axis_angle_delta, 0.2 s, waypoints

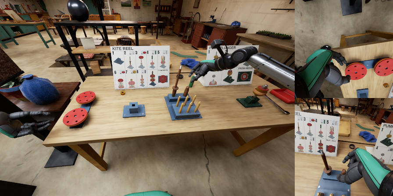R 627 -298 966, 11 49 -87, 98 -21 0, 27, tips 15 16 125, 15 71 126, 6 43 74, -9 40 66, -21 39 60. L 463 412 873, 46 -78 -42, 22 -36 91, 40, tips 15 -19 124, 24 -73 126, 6 -75 125, -10 -40 66, -21 -39 60. Base. Head -5 32. Camera 170 -8 1247, 73 -7 -68, -9 -100 2

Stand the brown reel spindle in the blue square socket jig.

right position: 0.5 2.8 -2.0; rotation: 0.40 -0.87 -0.29 0.1; gripper: 2.3; thumb: 0.0 0.1 0.0; index: 0.0 -0.2 0.0; middle: 0.0 0.0 0.0; ring: -0.1 0.1 0.0; little: 0.0 0.0 0.0
left position: 0.0 -0.2 -0.9; rotation: 0.68 -0.07 0.73 0.2; gripper: 3.5; thumb: 0.0 -0.2 0.0; index: 0.0 0.3 0.0; middle: 0.0 0.4 0.0; ring: 0.0 0.0 0.0; little: 0.1 0.0 0.0
base: 0.0 0.0 0.0
head: 0.2 -0.1
